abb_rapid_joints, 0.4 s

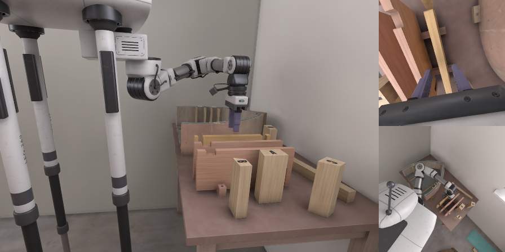R joints -35 103 81 131 74 88 98, 539 -189 182, 0 0 -100, 26 97 0, 44. Torso joints 601. Base. Camera 110 -807 386, 36 89 -27, 93 -37 2
MoveAbsJ [-35.1,102.8,81.0,130.8,74.3,88.4,98.4], vmax, fine, tool0;
g_MoveTo 43.7;
Set_torso [601.4];
Set_base [0.0,0.0,0.0];

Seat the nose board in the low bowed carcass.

MoveAbsJ [-34.4,99.3,89.3,132.6,82.6,84.2,97.1], vmax, fine, tool0;
Set_base [-0.2,0.0,0.0];
